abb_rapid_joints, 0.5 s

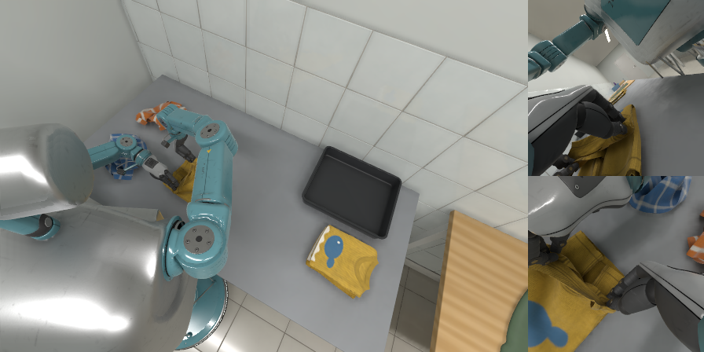R joints 89 3 -113 57 95 -75 -7, 492 -86 825, -33 -63 -70, 33 62 -71, 0, tips 14 41 125, 22 49 125, 5 50 125. L joints 52 21 -70 71 126 -68 -96, 371 -28 826, -28 -52 -81, 38 71 -59, 0, tips 15 -38 126, 22 -51 126, 7 -49 125. Torso joints 300. Base. Camera -29 -328 1692, 48 -5 -88, 3 -100 7
T_ROB_R: MoveAbsJ [89.5,2.6,-112.7,56.9,94.7,-74.9,-6.9], vmax, fine, tool0;
T_ROB_R: g_MoveTo 0.0;
T_ROB_R: Set_thumb [14.4,41.2,124.6];
T_ROB_R: Set_index [21.6,49.4,125.4];
T_ROB_R: Set_middle [5.4,49.7,125.0];
T_ROB_L: MoveAbsJ [52.3,20.8,-69.8,71.4,126.0,-68.4,-96.3], vmax, fine, tool0;
T_ROB_L: g_MoveTo 0.0;
T_ROB_L: Set_thumb [15.3,-38.1,125.7];
T_ROB_L: Set_index [21.6,-50.9,125.8];
T_ROB_L: Set_middle [6.6,-49.4,124.7];
Set_torso [299.8];
Set_base [0.0,0.0,0.0];

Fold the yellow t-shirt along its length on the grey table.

T_ROB_R: MoveAbsJ [89.1,1.7,-112.8,55.7,94.5,-75.2,-7.1], vmax, fine, tool0;
T_ROB_R: Set_thumb [20.6,79.9,102.4];
T_ROB_R: Set_index [18.4,23.5,111.3];
T_ROB_R: Set_middle [4.9,37.2,117.9];
T_ROB_L: MoveAbsJ [52.3,20.7,-69.8,70.8,126.0,-68.7,-96.7], vmax, fine, tool0;
T_ROB_L: Set_thumb [20.7,-80.5,102.7];
T_ROB_L: Set_index [18.0,-23.8,111.0];
T_ROB_L: Set_middle [4.7,-37.4,117.6];
Set_base [0.0,0.1,0.0];
